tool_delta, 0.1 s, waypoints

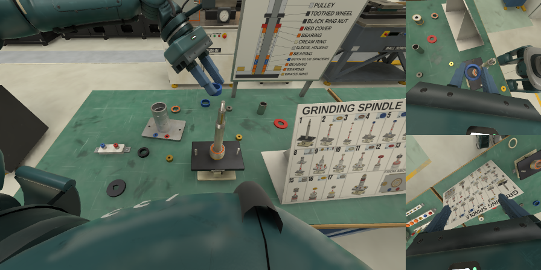R 388 111 188, 0 100 0, -97 0 26, 110. L 29 213 337, 61 74 -30, -44 0 -90, 36. Base. Head 15 50. Camera 502, 0 77 64, 100 0 0

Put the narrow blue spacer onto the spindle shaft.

R500500500 L541542503497500503494 B500500500 E498499
